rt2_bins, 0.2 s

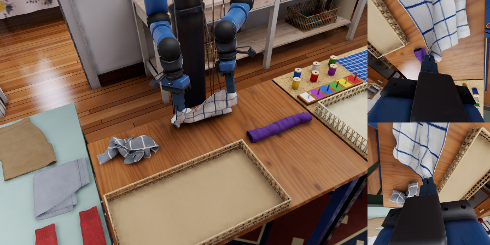R 440 -289 171, 21 0 -98, 84 52 18, 2. L 440 -75 171, 28 0 -96, -77 60 -22, 2. Base. Camera 1200 -554 872, -67 24 -70, 40 91 -7

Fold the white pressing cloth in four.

0 140 128 118 128 122 128 255 140 128 118 127 123 128 255 128 128 128
